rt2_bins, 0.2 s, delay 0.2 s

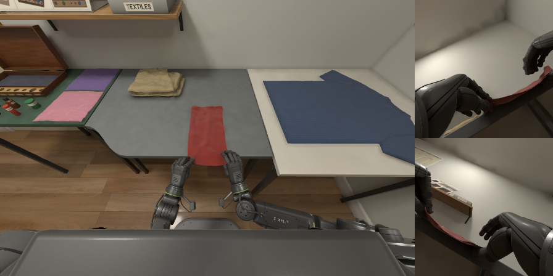R 392 -66 13, 88 34 -34, 36 0 93, 25, tips 13 21 105, 18 58 105, 3 58 105, -11 59 102, -24 61 92. L 380 68 11, 87 -34 -35, -37 1 -93, 0, tips 14 -33 106, 21 -43 106, 1 -41 107, -11 -39 102, -24 -40 91. Base. Head 0 54. Camera 123 -1 528, 58 0 -81, 0 -100 0

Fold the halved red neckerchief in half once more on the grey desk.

0 125 128 127 128 128 128 175 128 128 128 128 128 128 128 128 128 128 128 128 128 128 128 128 128 128 128 128 128 255 128 128 128 128 128 128 128 128 128 128 128 128 128 128 128 128 128 128 128 128
